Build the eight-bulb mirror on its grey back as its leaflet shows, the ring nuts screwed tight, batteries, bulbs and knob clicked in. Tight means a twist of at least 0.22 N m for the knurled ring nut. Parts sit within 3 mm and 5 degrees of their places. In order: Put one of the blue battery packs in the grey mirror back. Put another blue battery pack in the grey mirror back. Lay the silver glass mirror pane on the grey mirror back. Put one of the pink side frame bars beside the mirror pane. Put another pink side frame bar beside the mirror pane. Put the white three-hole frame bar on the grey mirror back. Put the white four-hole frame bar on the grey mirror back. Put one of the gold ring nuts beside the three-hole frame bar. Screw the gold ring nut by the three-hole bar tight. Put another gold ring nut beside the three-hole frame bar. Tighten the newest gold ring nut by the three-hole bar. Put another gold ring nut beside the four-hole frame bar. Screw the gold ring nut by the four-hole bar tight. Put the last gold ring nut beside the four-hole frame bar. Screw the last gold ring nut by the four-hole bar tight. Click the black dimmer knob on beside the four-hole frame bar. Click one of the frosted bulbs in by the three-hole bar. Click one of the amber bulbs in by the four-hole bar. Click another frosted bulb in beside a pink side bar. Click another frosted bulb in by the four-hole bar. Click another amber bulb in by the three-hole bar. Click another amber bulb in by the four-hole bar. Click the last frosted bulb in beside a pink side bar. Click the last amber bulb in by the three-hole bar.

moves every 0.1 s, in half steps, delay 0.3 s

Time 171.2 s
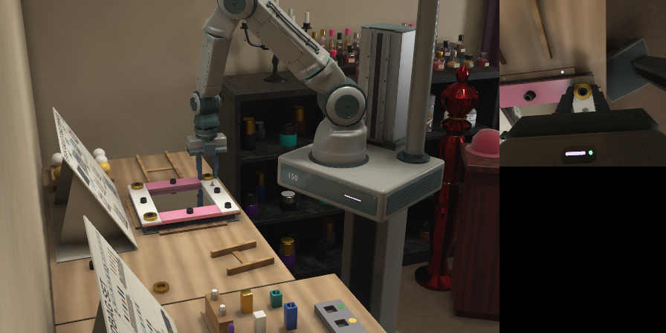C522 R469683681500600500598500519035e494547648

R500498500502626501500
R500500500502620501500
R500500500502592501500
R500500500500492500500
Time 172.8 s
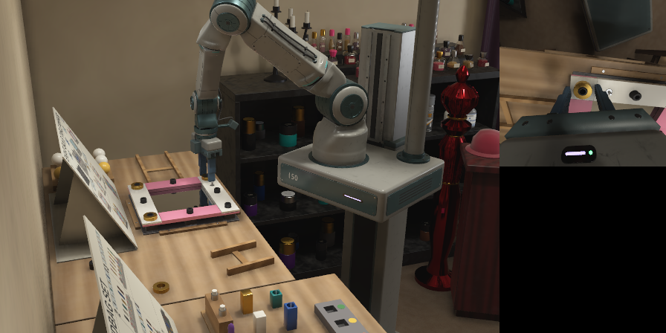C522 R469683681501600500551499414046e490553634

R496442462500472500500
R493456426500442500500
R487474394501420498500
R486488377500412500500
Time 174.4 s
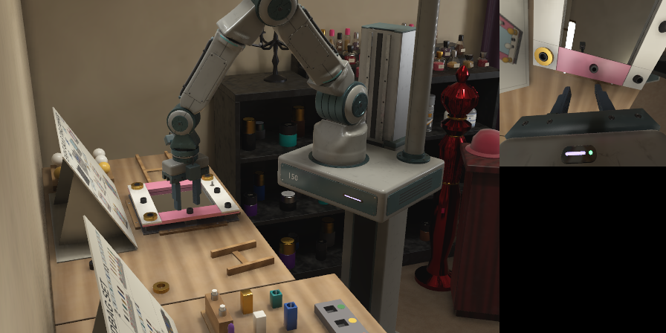C522 R461674610500600501574499567046e512545609

R485514372500410500500
R486514370499410502500
R486514370500408500500
R486514374498410499500e483558460
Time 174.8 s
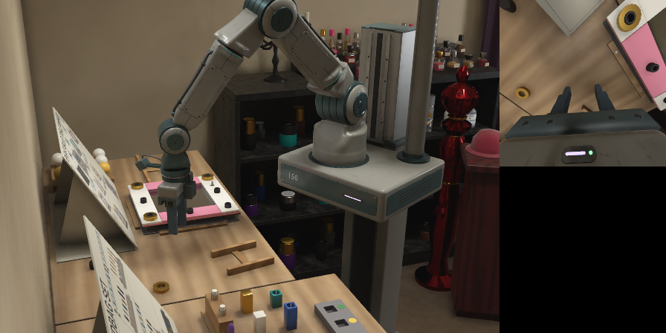C522 R458676583500600500519500598046e511551601

R487516383498416499500e483560463
R489514398499428502500e483554470
R492506438499456502500e487534482
R496502476
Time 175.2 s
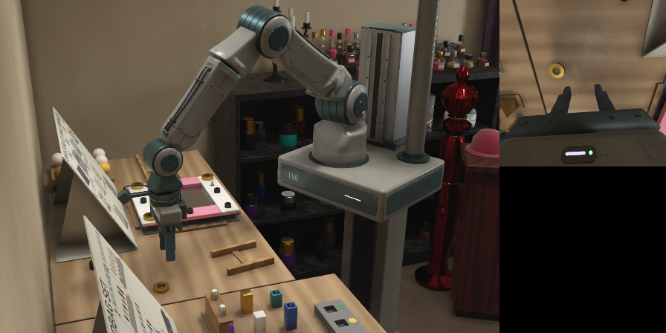C522 R454679557500600500457500590046e508561593

hold
hold
hold
R498520506
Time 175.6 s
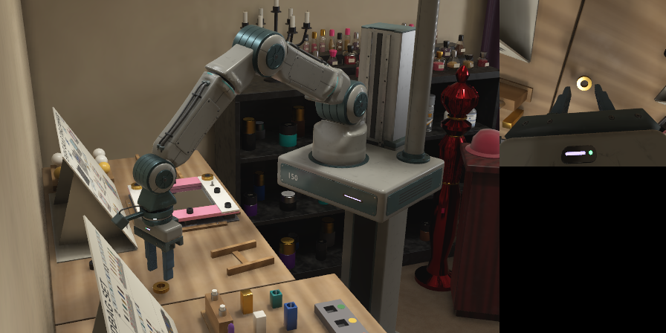C522 R453681543500600500429500570046e505569589

R499540509
R499550509
R501542503
R500526500500500500500
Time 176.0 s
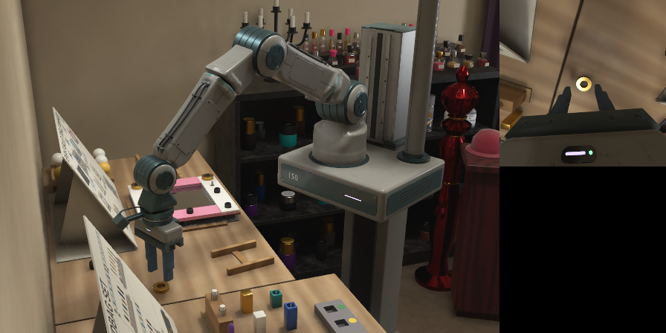C522 R453683544500600500429500571046e505569589

R500512500
hold
hold
R500500500500500500460
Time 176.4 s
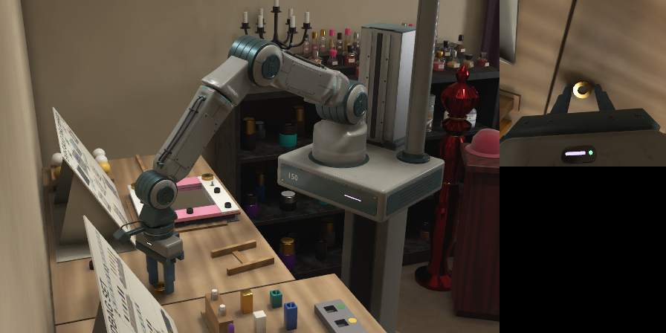C522 R453691545500600500429500571046e503574588

R500502500500500500460
R500500500500500500460
hold
hold
hold
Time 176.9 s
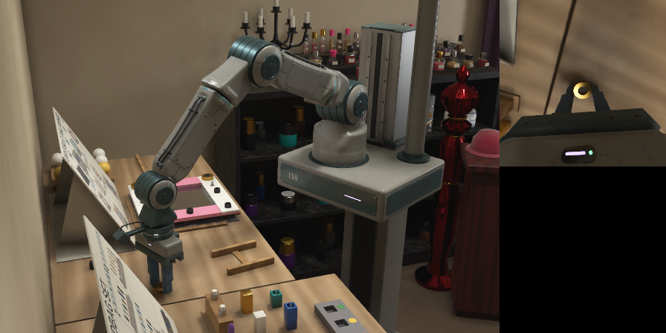C522 R453691545500600500429500571035e503574588

R500490500
R503476507500494500500
R515456536500468500500
R530444572500440500500
R542448605500420500500
R550460622501412498500
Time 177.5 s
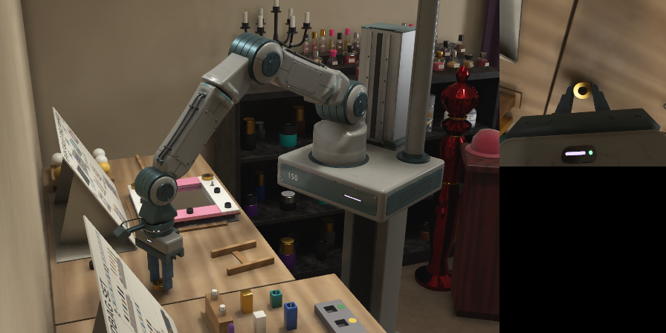C522 R453688545500600500427500568035e503573588

R553474629501408498500
R553478632501406498500
R555482633501406498500
R555484633501406498500
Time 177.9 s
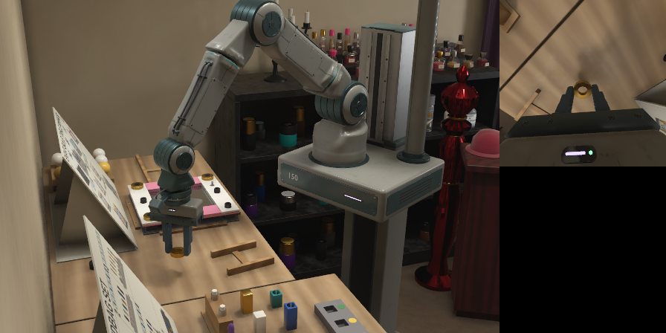C522 R462678566500600499402500519035e504555603

R555486633501408498500
R555488633501408498500
R553490632500406500500
R555492630500408500500
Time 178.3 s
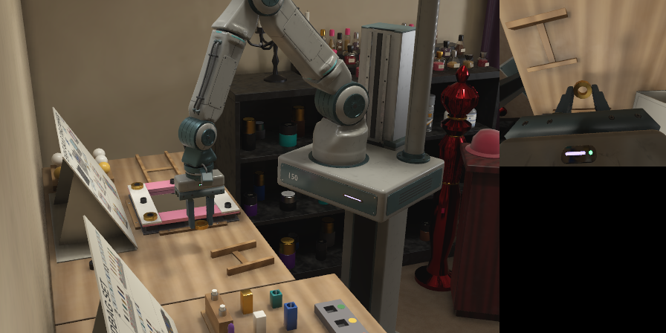C522 R473675593500600500411500455035e505543623

R550492622500414500500
R545494607501426498500
R527498565501452498500
R512500526
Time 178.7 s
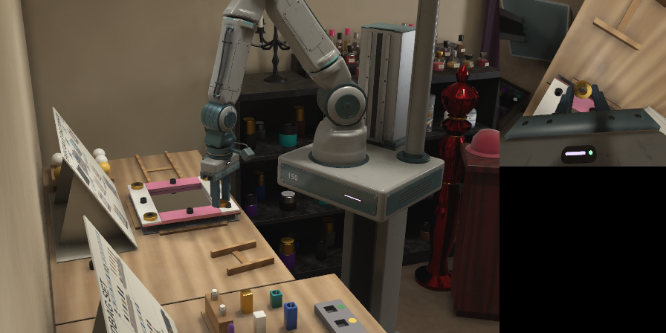C522 R484673619500600500455500411035e509535642

hold
hold
hold
R489516502
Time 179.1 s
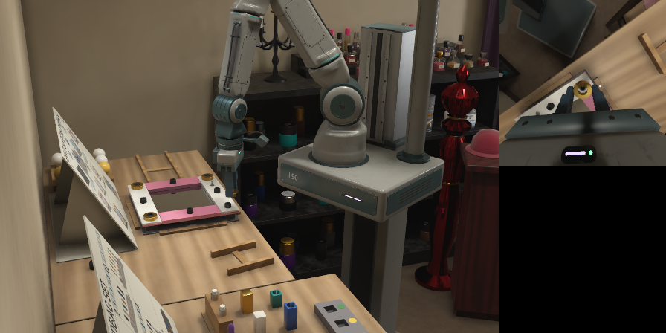C522 R489673631501600500482500402035e512532653

R480532506
R482534505
R493524503
R502516501501500503500
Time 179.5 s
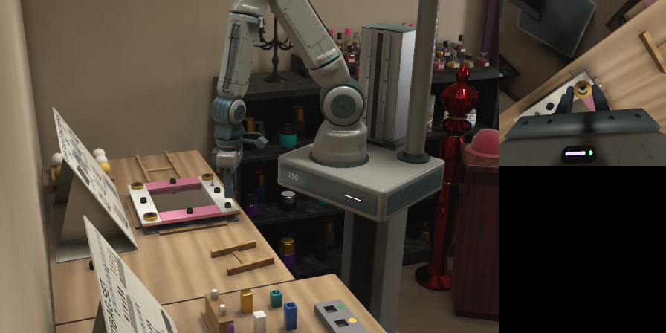C522 R488674631501600500482501402035e511533652

R502514501
R498514499
R500514500
R500510500
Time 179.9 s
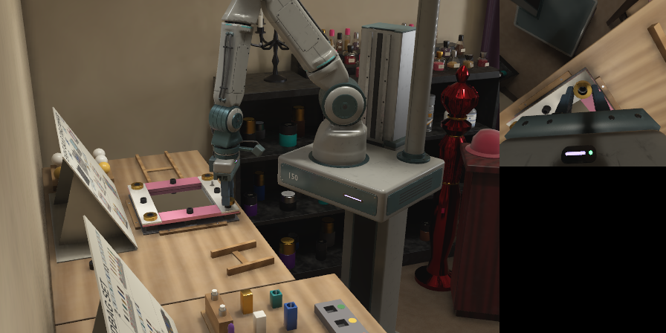C522 R486679632500600500482500402035e506537650

hold
hold
R500500500
hold
hold
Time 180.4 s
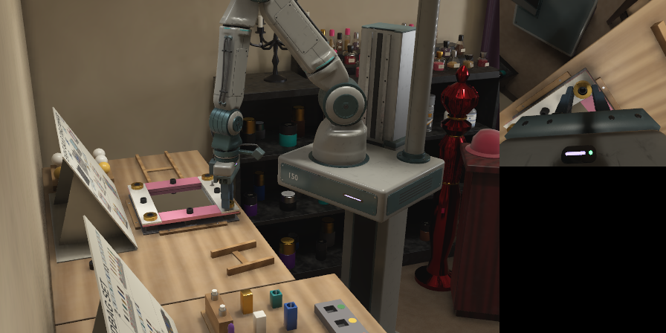C522 R486681632500600500482500402035e504538648

hold
R500502500500550500505
R500504500500600500500
R500506500500628500500
R500506500500630500500
R500506500500630500500
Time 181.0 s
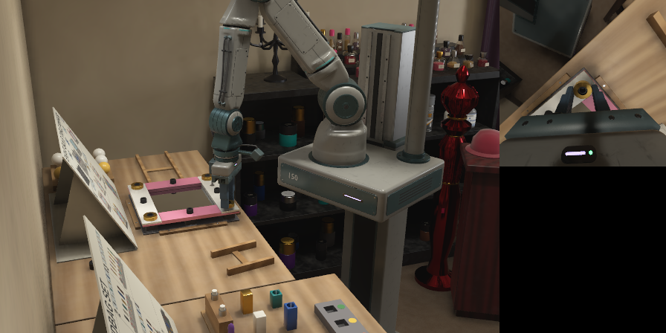C522 R486681632500600500462500408035e504538647

R498506499502630501500
R498506499502630501500
R498506499500630500500
R498504499500632500500
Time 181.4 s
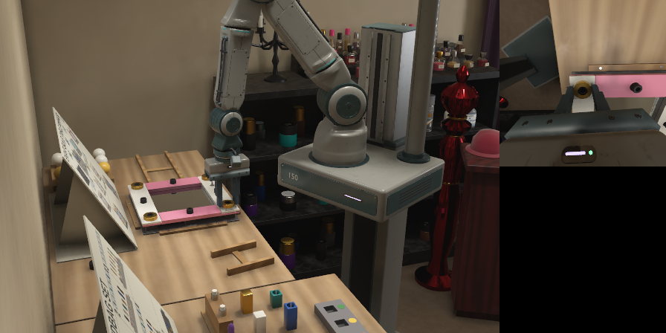C522 R486681632501600500404501471035e505537642

R497504498500632500500
R497504498500630500500
R497504498501630503500
R496504500502630501500
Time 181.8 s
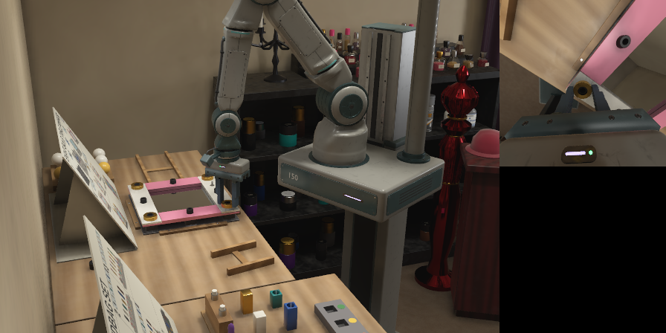C522 R486681632501600500418501557035e507537636

R496504500502632501500
R496504500499632502500e505508463
R496504500501632503500
R496504500502630501500
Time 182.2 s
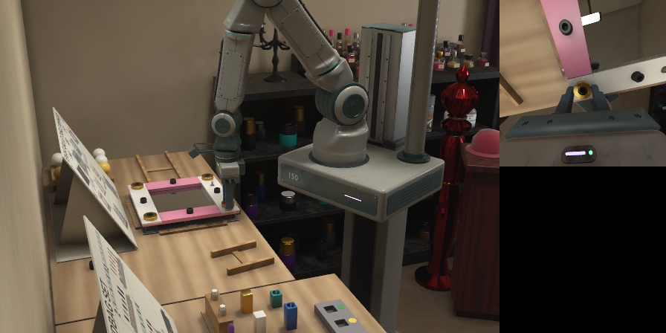C522 R487681632501600500493500600035e508538631

R496504502502630501500
R496504502501630503500
R496504502501632503500
R496504502502632501500
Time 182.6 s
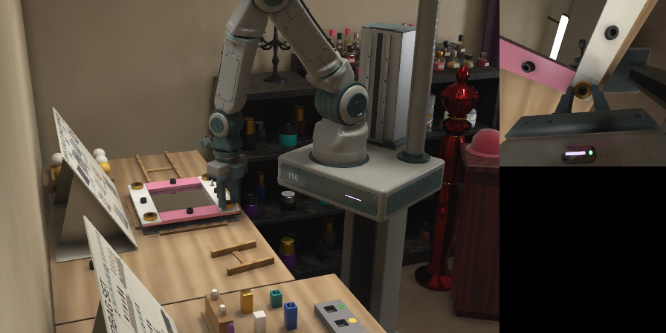C522 R487681631501600500574499567035e510539622

R496504502502630501500
R496504502502630501500
R497504501502614501500
R497502501502532501500
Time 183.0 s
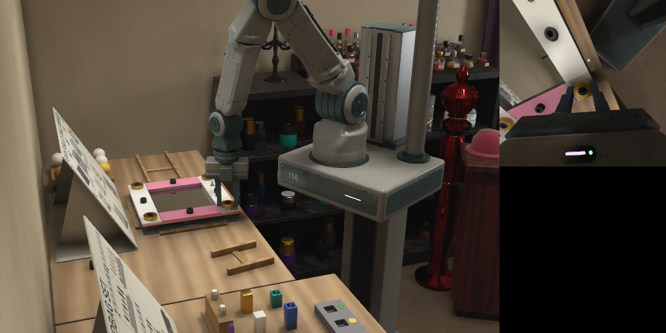C522 R486682631501600500599499484035e513542613

R497504501500440500510
R497504501499384502500
R499500502499372502500
R502496501500372500500
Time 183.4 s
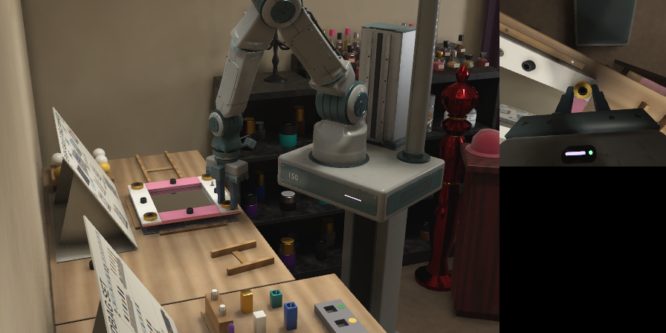C522 R486682631501600500581499441040e515544606

R501496498500372500500
R499498497500370500500
R500498500500370500500
R502500501501372498500
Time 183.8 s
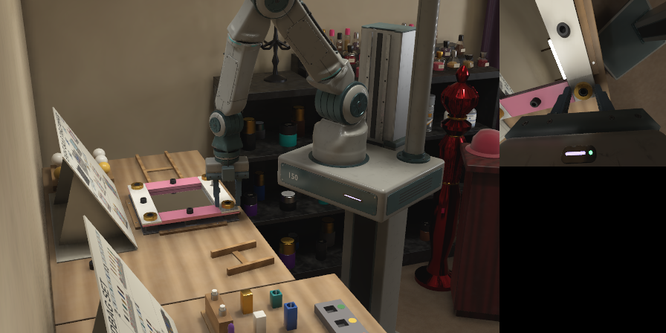C522 R486682632500600500597500524045e512541616

R500500500501372498500
R500500500499372497500
R500500500498372499500
R500502500498372499500
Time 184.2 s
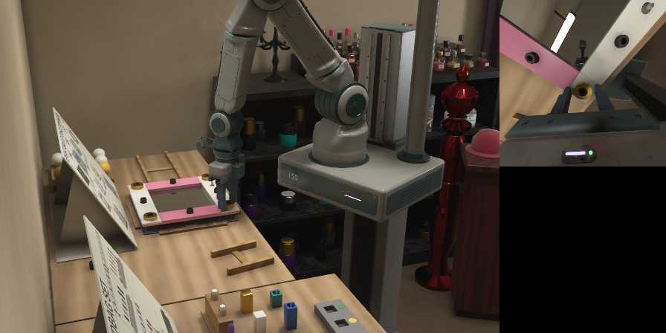C522 R486681632500600500541500591045e510539625

R500500500500372500500
R500500500500372500500
R503500499500372500500
R502500501500372500500
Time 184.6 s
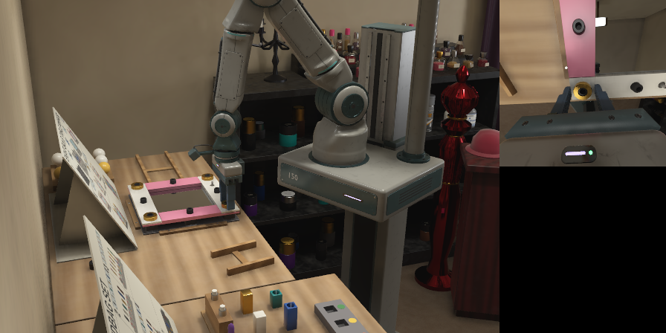C522 R486682632501600500454501589045e507538632

R500500500500372500500
R500500500500372500500
R500500500500372500500
R500500500500372500500
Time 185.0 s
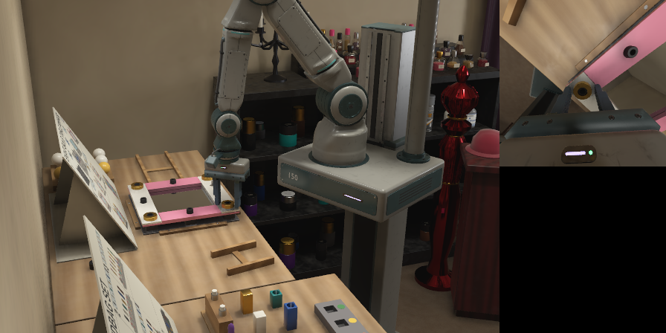C522 R486681632500600500402500519045e506538637

R500500500500372500500
R500500500500372500500e494502525
R500500500500380500500
R500500500500422500500
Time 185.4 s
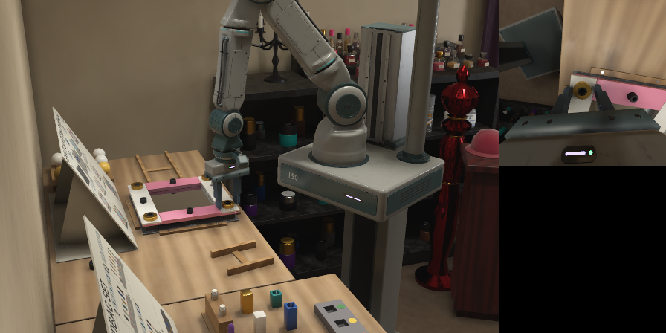C522 R486681631500600500424500435045e505538642

hold
R500500500500496500500
hold
hold
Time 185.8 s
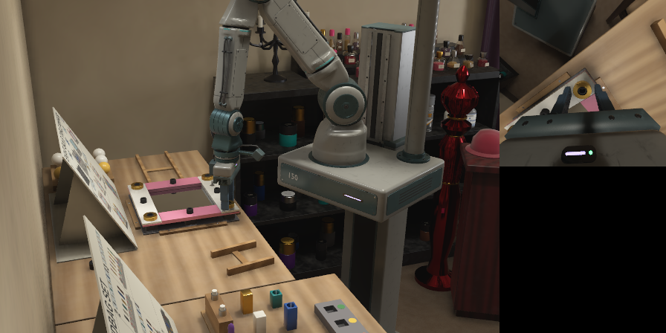C522 R486681632500600500482500402045e504538647

R500500500500550500485
R500500500500600500500
R500500500500628500500
R500500500500628500500
R498500499500628500500
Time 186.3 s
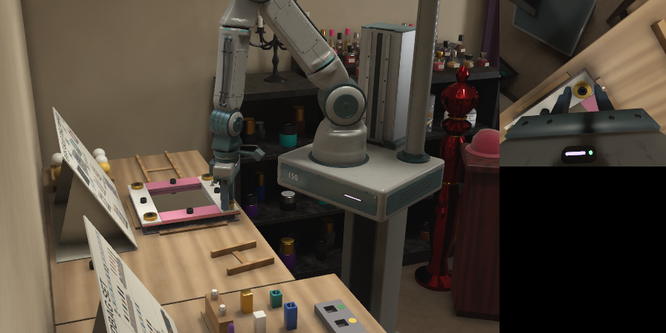C522 R486681632500600500472500404034e504538646

R498500499500628500500
R498500499500630500500
R498500499500628500500
R498500499500628500500
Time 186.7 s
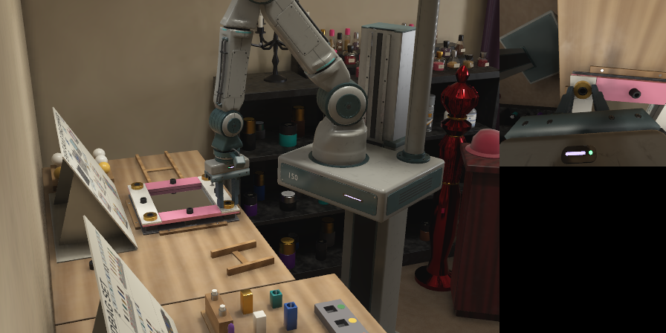C522 R486682632501600500408501461033e505538641

R498500499500628500500e510502466
R498500499502628501500
R498500499502628501500
R497500498500628500500
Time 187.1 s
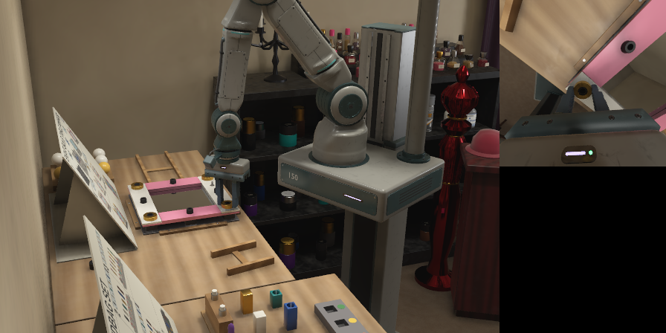C522 R486682632501600500412501548033e506538637

R496500500500630500500
R496500500502628501500
R497500501502628501500
R497500501501628503500
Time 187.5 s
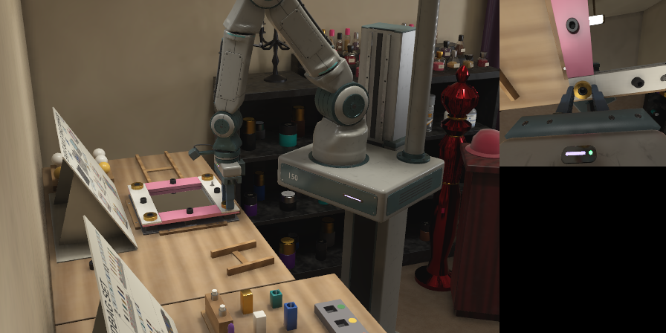C522 R487682632501600500483500599033e508538630

R497500501501630503500
R497500501502628501500
R497500501502628501500
R497500501502628501500
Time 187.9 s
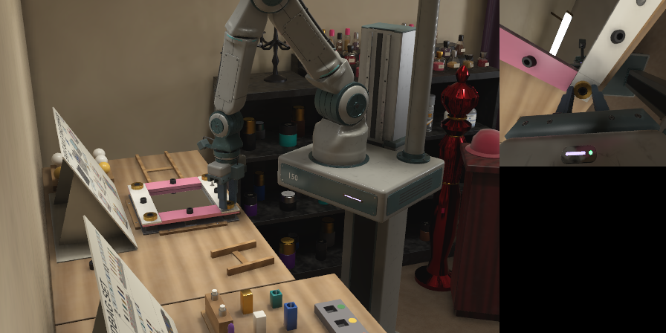C522 R487682631501600500567499575033e510539622

R497500501501628503500
R497500501501628503500
R497500501502612501500
R497500501500530500500
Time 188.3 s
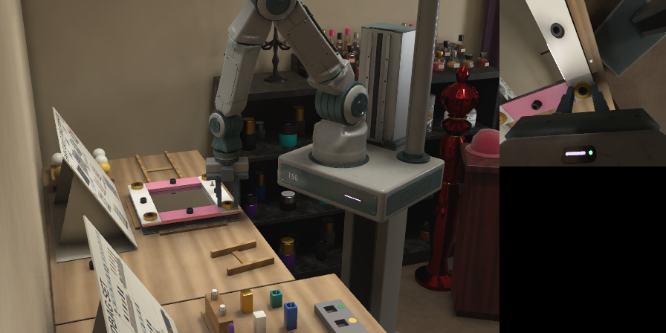C522 R486682631501600500600499495033e513542612

R497500501500438500512
R497500501500382500500
R500500500500370500500
R503498499500370500500
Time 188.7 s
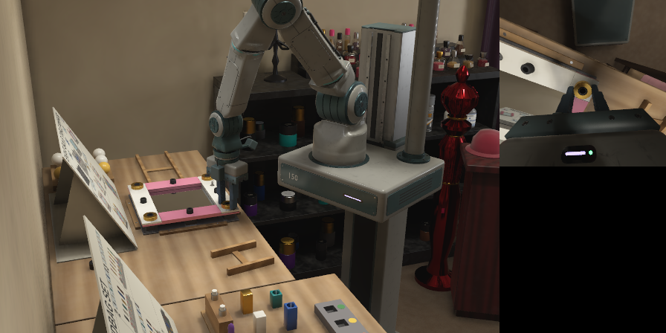C522 R486682631501600500576499435033e515545606

R502498501498370499500
R500500500498370499500
R500500500500370500500
R500500500500372500500
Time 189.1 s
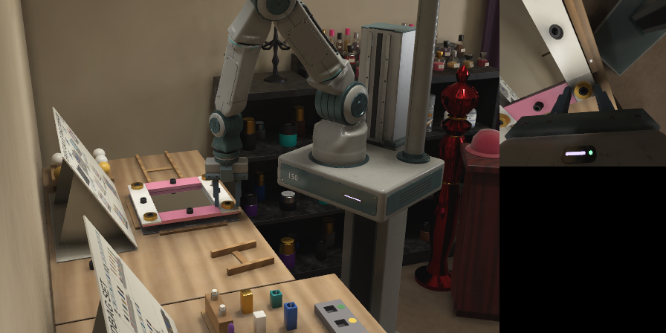C522 R486682631500600500599500513045e512541615

R500500500501372498500
R500500500500372500500
R500500500500372500500
R502500501498372499500
